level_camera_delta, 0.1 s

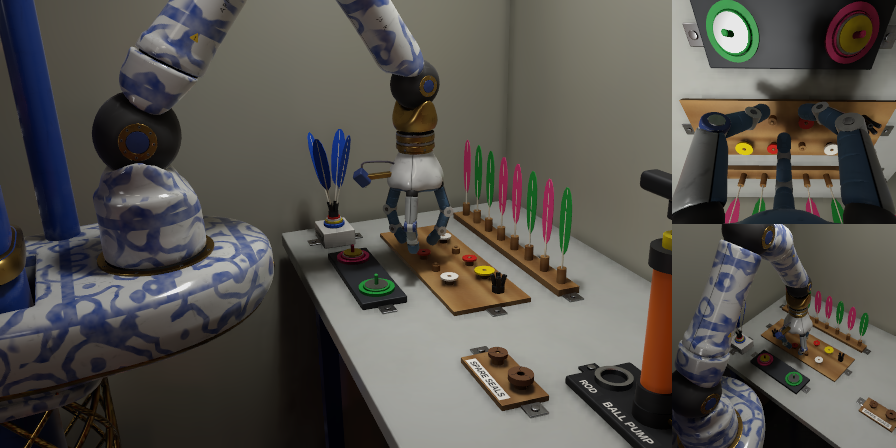R 107 413 1030, -1 100 0, 25 1 97, 38, tips 0 -27 146, 23 14 146, -23 13 147. Base. Camera 475, -2 35 94, 100 6 0

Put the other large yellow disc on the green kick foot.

R551500476500500499501i500500500m500500500 B500500500
